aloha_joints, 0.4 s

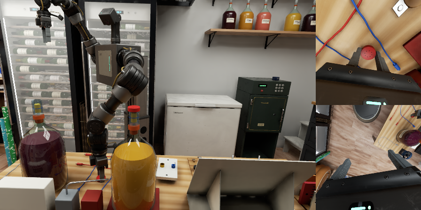R joints 152 3 -117 85 -78 63 163, 451 -75 650, 0 0 -100, 0 100 0, 110. L joints 72 61 -124 96 -41 -14 112, 372 473 16, 0 0 -100, 18 98 0, 41. Torso joints 855. Base. Camera 648 1230 572, -61 -76 -25, -78 62 3
[1.250, 1.064, -2.167, 1.684, -0.707, -0.238, 1.953, 0.38, 2.649, 0.057, -2.050, 1.482, -1.361, 1.101, 2.837, 1.00, 0.855, 0.000, 0.000, 0.000]

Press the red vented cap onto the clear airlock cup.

[1.259, 1.071, -2.164, 1.694, -0.718, -0.240, 1.955, 0.29, 2.649, 0.058, -2.050, 1.482, -1.361, 1.101, 2.837, 1.00, 0.855, 0.000, 0.000, 0.000]
